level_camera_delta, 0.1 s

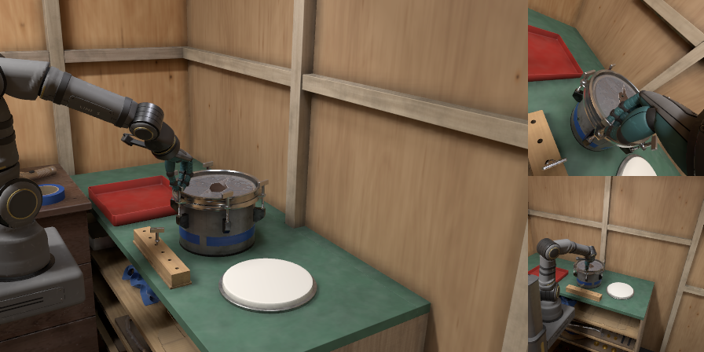R -193 436 1208, -4 99 9, 60 -5 80, 2, tips 13 31 104, 20 47 105, 5 44 105. Base. Camera 618, 1 32 95, 100 -2 0

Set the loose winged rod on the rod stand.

R501482500500477500498t501509497i499495498m499495497 B500500500
